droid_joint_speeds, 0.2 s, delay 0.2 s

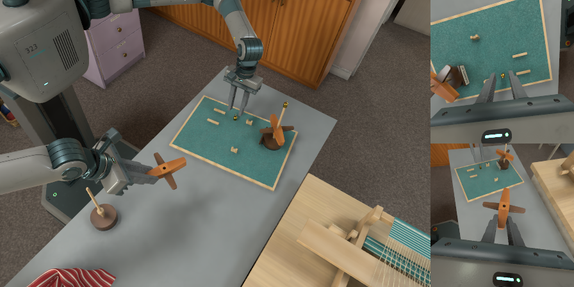R joints 118 50 -119 118 -76 37 -3, 599 -128 226, 28 56 -78, 90 -44 1, 25. L joints 86 55 -90 97 -86 80 -47, 618 334 78, 1 -15 -99, -100 -3 0, 36. Torso joints 682. Base. Camera 947 -419 998, -27 51 -82, 84 54 6

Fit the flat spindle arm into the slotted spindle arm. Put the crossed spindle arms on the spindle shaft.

[0.03, 0.36, 0.09, 0.04, 0.23, 0.29, -0.43, 0.88, 0.01, -0.02, 0.00, -0.02, 0.01, 0.03, -0.02, 0.72, -0.002, 0.000, 0.000, 0.00]
